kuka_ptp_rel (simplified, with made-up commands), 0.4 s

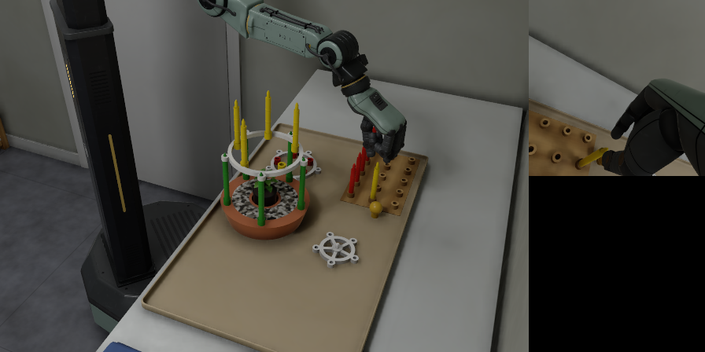R joints 64 32 56 1 -51 -2, 413 -623 153, -1 0 -100, 47 -88 0, 9, tips 19 36 149, 21 76 150, 8 52 89, -13 48 80. Torso joints 825. Base. Camera -276 -1494 907, 33 72 -60, 91 -41 0

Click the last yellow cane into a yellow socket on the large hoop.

PTP_REL {A1 0.27, A2 0.37, A3 -4.58, A4 0.68, A5 4.55, A6 -0.59}
GRIP(6.5)
SET_thumb({thumb_x 0.1, thumb_y 1.9, thumb_z 0.0})
SET_index({index_x 0.1, index_y -0.9, index_z 0.0})
